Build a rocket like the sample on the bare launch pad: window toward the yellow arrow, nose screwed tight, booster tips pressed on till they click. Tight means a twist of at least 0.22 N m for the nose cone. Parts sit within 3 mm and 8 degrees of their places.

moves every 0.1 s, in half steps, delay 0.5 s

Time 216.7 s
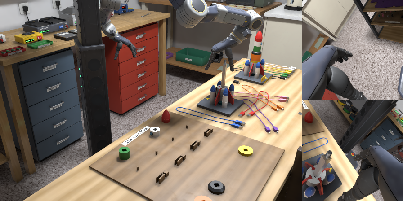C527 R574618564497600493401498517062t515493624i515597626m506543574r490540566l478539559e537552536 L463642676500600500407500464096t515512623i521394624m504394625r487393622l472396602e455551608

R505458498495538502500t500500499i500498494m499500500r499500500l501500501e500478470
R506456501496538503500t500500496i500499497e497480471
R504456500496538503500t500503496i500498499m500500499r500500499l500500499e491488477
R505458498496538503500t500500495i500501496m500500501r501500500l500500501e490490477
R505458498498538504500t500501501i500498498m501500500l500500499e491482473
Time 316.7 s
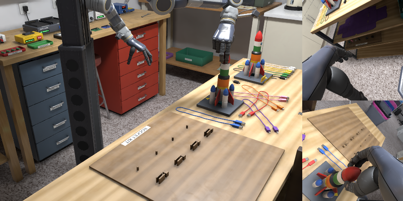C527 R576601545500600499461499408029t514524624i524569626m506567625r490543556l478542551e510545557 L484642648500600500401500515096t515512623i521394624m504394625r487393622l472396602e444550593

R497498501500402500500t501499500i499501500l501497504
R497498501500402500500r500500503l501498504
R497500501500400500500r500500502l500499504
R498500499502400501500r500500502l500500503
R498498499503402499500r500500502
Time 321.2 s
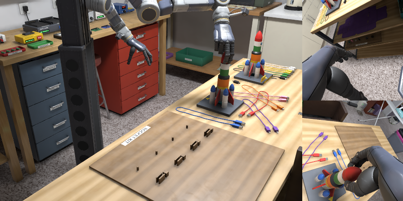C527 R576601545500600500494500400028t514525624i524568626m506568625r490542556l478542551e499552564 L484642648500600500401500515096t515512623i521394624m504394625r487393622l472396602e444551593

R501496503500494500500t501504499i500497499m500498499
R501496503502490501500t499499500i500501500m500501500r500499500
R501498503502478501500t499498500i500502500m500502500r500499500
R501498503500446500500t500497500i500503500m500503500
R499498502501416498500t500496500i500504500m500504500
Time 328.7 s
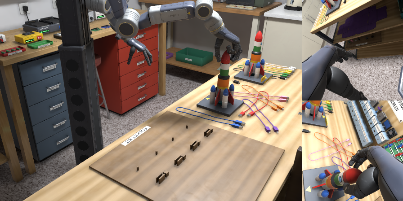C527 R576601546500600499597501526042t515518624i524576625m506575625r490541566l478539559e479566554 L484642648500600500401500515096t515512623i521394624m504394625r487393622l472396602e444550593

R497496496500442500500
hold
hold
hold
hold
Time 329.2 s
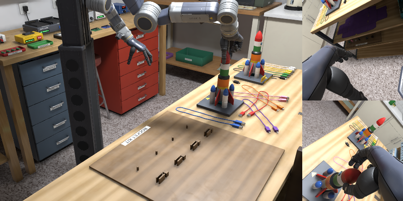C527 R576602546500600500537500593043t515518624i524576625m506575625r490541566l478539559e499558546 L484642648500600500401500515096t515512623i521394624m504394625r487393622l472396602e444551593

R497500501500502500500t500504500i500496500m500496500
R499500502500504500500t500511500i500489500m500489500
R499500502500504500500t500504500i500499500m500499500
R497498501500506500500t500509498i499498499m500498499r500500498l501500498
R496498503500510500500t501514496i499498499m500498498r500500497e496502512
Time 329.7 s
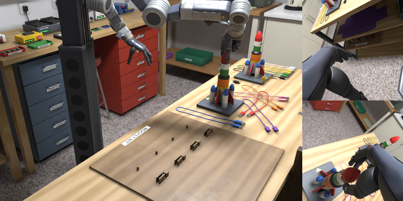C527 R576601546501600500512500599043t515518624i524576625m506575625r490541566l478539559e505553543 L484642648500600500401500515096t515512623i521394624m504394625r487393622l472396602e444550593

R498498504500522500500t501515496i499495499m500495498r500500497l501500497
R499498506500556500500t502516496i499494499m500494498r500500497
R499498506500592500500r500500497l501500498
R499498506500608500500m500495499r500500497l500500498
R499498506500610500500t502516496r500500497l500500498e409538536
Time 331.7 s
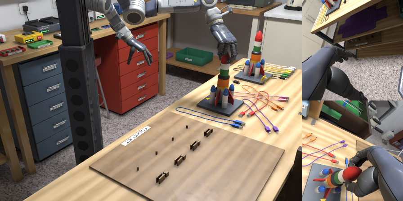C527 R576602545499600500543501410029t514526623i523570625m506570624r490542556l478541551e486555573 L484642648500600500401500515096t515512623i521394624m504394625r487393622l472396602e444550593

hold
hold
Rt502510498i499493499m500495499
R502498501500496500500t500503499i500498499m500498499
R502498501500488500500t500499500i500501500m500501500
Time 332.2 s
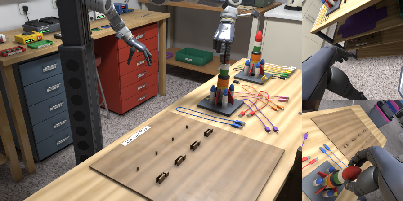C527 R576602546499600500462499408028t516527624i523571625m505570625r490543556l478542551e509537571 L484642648500600500401500515096t515512623i521394624m504394625r487393622l472396602e444551593

R500498500501478498500t500498500i500502500m500502500
R499500502503448499500t500497500i500503500m500503500e444538529
R499500502500418500500t500496500i500504500m500503500
R497498501500404500500m500503500
R497498501501400498500i500501500
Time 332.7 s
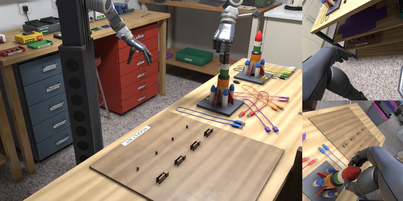C527 R576601546499600499461499408029t515526624i523571625m505570625r490543556l478542551e510537570 L484642648500600500401500515096t515512623i521394624m504394625r487393622l472396602e444551593

R498500499501400498500i500499500
R496500498498402499500t500498500i500499500m501499500r500499502l501498503e432550471
R496500498498402499500m501499500
R498500499501400498500t500498500r500498506l501498505
R498498499501400498500r500499504
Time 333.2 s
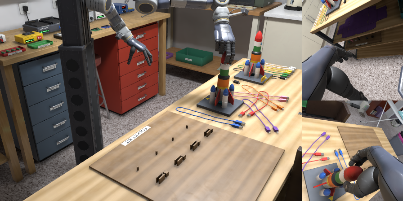C527 R576602546499600500516501401039t515522624i523575625m505575625r490543556l478542551e493549576 L484642648500600500401500515096t515512623i521394624m504394625r487393622l472396602e444550593

R496498498500402500500l500500503
R496500498502402501500m500501500r500500502l500500503
R498502499502400501500l500500502
R498500499503400499500r500500502l500500502e560488475
R498498499503402499500r500500502
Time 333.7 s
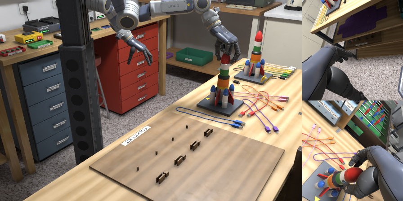C527 R576602546500600500589500454040t515519624i523575625m506575625r490541559l479540554e476562567 L484642648500600500401500515096t515512623i521394624m504394625r487393622l472396602e444550593

R498498499502400501500
R496498498502400501500r500500502
R497498496502400501500
R497498496500408500500e579448460
R497498496500442500500
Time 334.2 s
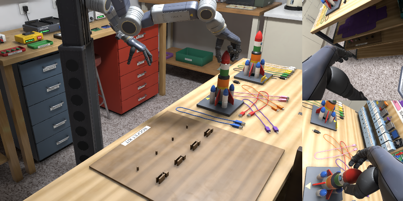C527 R576601546500600499586500551042t515519624i523575625m506576625r490541564l478539559e487563555 L484642648500600500401500515096t515512623i521394624m504394625r487393622l472396602e444551593

hold
hold
Ri500501500
hold
hold
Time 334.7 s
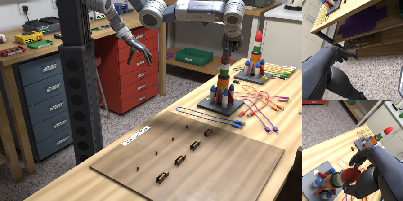C527 R576602546501600500521500598042t515518624i523575625m506576625r490541566l478540559e504554546 L484642648500600500401500515096t515512623i521394624m504394625r487393622l472396602e444550593

R500498500500502500500t500508500i500492500m500492500
R497498501500504500500t500502500i500499500m500499500
R497498501500504500500t500507499i500497499m500497499r500500499l501500499
R496498503500506500500t501512497i500496499m500496498r500500497l501500497
R497498501500510500500t501517496i499493499m500493498
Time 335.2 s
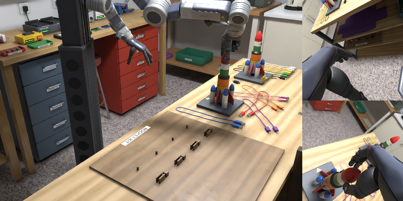C527 R576601546500600500512500599042t515518624i523575625m506576625r490541566l478540559e506552545 L484642648500600500401500515096t515512623i521394624m504394625r487393622l472396602e444550593

R498500504500522500500r500500497l501500497
R499500506500556500500t502515497i499494499m500495499r500500497l500500498
R498498508500592500500t502515497l500500498
R498498508500608500500r500500497l500500498e410546548
R499500506500610500500t503517496l500501498e410538543
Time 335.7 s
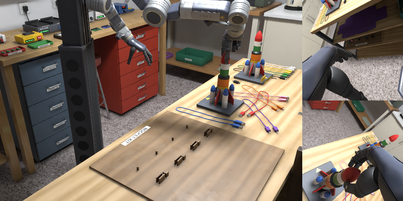C527 R576601545500600500515500599033t515523624i523571624m506571624r490541565l479540558e505553545 L484642648500600500401500515096t515512623i521394624m504394625r487393622l472396602e444550593

R499500506500608500500t505517496i500496499r499500497l500501498
R499500506500604500500l500501498e430514536
R499500506500602500500r500501498l500501498
R500500509500602500500e468492549
R500500509498602499500e487480554
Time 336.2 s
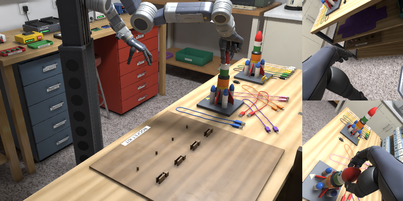C527 R576602545500600500569501572029t512524624i523568625m506567624r491541560l479540554e491561553 L484642648500600500401500515096t515512623i521394624m504394625r487393622l472396602e444550593

R500500509498600499500t506516496i499495499r499501499e508468558
R501500507500602500500
R503500508500608500500
R503500508499612502500t506514497i499493499m500494499r500501499
R502500505497612501500
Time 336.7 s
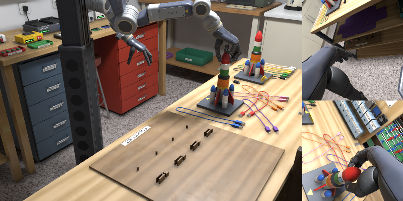C527 R576602545499600500599501484028t512525624i524568625m506568624r490541557l478541551e476564564 L484642648500600500401500515096t515512623i521394624m504394625r487393622l472396602e444551593

R503500504497608501500
R503500504500602500500
R504498502500590500500
R502498501500554500500
Rt504512497i499490498m500492498
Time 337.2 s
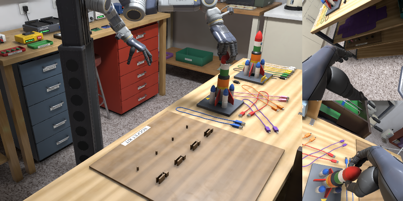C527 R575602545499600501541501409028t513526623i523570625m506569624r490542556l478542551e486552577 L484642648500600500401500515096t515512623i521394624m504394625r487393622l472396602e444550593

hold
hold
R502498501t503509498i499493498m500495498
R502498501501496498500t500503500i500498500m500499500
R502500501501488498500t499499500i500501500m500501500
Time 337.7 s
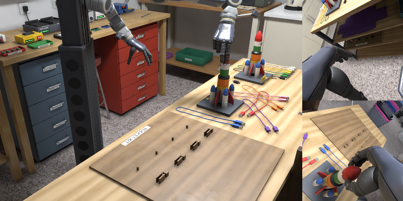C527 R576602546499600499461499408028t515527624i523571625m506570625r490543556l478541551e510536571 L484642648500600500401500515096t515512623i521394624m504394625r487393622l472396602e444551593

R502500501500478500500t499498500i500502500m500502500
R501500503500448500500t500497500i500503500m500504500e448532531
R501500503501418498500t500496500i500503500m500504500
R497498501501404498500
R497498501500400500500i500501500
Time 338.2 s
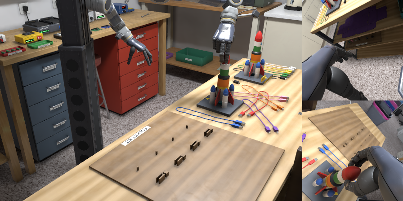C527 R576602546500600500461500408029t515526624i523571625m506569625r490543556l478541551e509536571 L484642648500600500401500515096t515512623i521394624m504394625r487393622l472396602e444550593

R496498498500400500500
R496500498501400498500
R498500499499400497500t500499500m500499500r500499501l500499501e445544467
R499500497498402499500t500498500r500497503l501498503
R496500498500402500500r500498506l501498505
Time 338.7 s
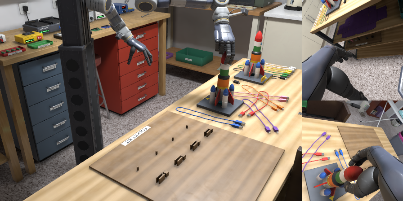C527 R576602546500600501516501401039t514522624i523575626m506575625r490543556l478541551e493547578 L484642648500600500401500515096t515512623i521394624m504394625r487393622l472396602e444550593

R496500498502402501500t501498500m500501500r500499504l500499503
R498500499503400499500r500500503l500500502
R496500498503400499500r500501504l500500502
R496500498502400501500r500500504e559490470
R497500501502400501500
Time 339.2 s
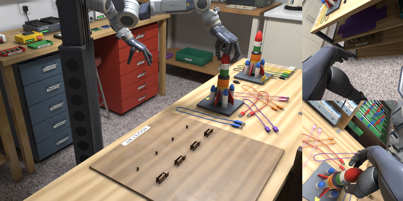C527 R576602546500600499589500454040t514520624i523575626m506575625r490541557l478540552e476560570 L484642648500600500401500515096t515512623i521394624m504394625r487393622l472396602e444550593

R499500502503400499500r500500502l501500502
R498500499502400501500
R497498496500402500500e586452457
R496496495500408500500l500500501
R496496498502442501500
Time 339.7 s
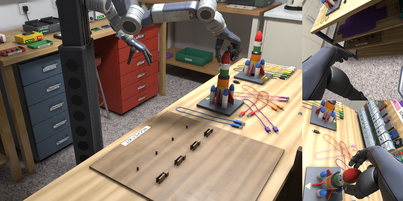C527 R576602546500600499590501543042t515519624i523575626m506576625r490540564l478539557e484563558 L484642648500600500401500515096t515512623i521394624m504394625r487393622l472396602e444551593

R496498498502480501500
hold
hold
hold
Rt500503500i500495500m500496500
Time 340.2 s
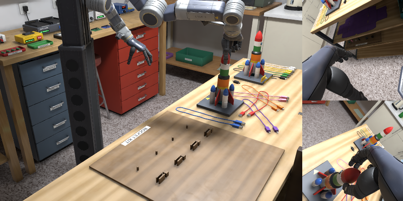C527 R576602546501600500521500598043t515518624i523575626m506576625r490540566l479539559e504553547 L484642648500600500401500515096t515512623i521394624m504394625r487393622l472396602e444550593

R500500500500504500500t500511500i500489500m500489500
R499500502500506500500t500504500i500498500m500499500
R496498503500506500500t500509499i500497499m500498499r500500497l500500498
R496498503500510500500t501515496i499496498m500497498l501500497
R498498504500522500500t501516496i500494498r500500497
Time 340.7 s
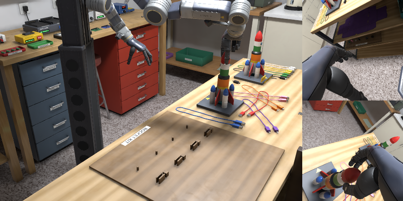C527 R576602546500600501512499599042t515518624i523575626m506576625r490540566l479539559e507552546 L484642648500600500401500515096t515512623i521394624m504394625r487393622l472396602e444550593

R499498506500556500500t502517496i499493498m500494498r500500497l501501497
R499498506500590500500i499492499m500495499r500500497e428542548
R498498508500608500500r500500497l500500498
R498500508500612500500r500500497l500500498
R499500506500610500500t504517496i499494498l500500498e415528537
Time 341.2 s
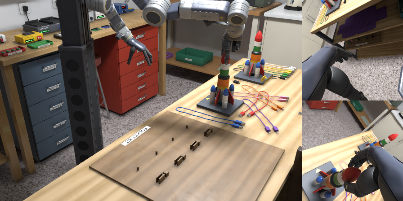C527 R576602545500600500518500598030t515523624i523569625m506569624r490540564l479539558e505553546 L484642648500600500401500515096t515512623i521394624m504394625r487393622l472396602e444550593

R499500506500606500500t506517496r500501497l500501498e432512544
R499500506500604500500
R499498506498602499500e470486554
R501498507498602499500t507517496r500501499l500501499
R500500509499602502500
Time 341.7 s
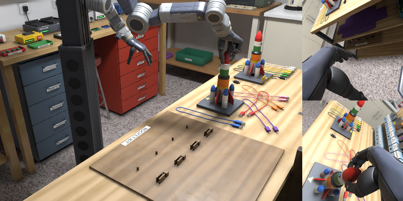C527 R576602545500600500583500556028t512524624i523567625m506567624r490540560l479540554e487562557 L484641648500600500401500515096t515512623i521394624m504394625r487393622l472396602e444550593

R500500509499602502500
R501500507499604502500t506515496i499492498m500494498r499501499
R501500507498608499500
R503500506498610499500
R503498506500608500500
